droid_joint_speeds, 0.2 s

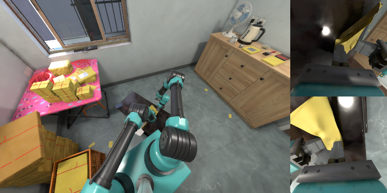R joints 45 75 84 8 31 -59, 400 -496 443, -6 50 -87, 10 -86 -50, 0. L joints -52 110 71 -23 -17 80, 386 -417 436, 7 -59 -81, 10 -80 59, 0. Camera 30 -42 1492, 48 -34 -81, -58 -82 0

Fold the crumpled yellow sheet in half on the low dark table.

[0.00, 0.03, -0.03, 0.00, 0.00, 0.00, 1.00, 0.00, 0.00, 0.00, 0.00, 0.00, 0.00, 1.00]
